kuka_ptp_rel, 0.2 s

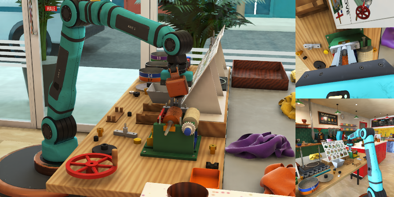R joints 34 13 89 0 79 59, 657 -407 920, -1 0 -100, 100 -6 -1, 17. Base. Camera 762 -1933 1414, -13 95 -30, 99 14 1

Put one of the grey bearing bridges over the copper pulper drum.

PTP_REL {A1 0.07, A2 -0.04, A3 -0.03, A4 0.10, A5 -0.04, A6 -0.11}
GRIP(27.7)
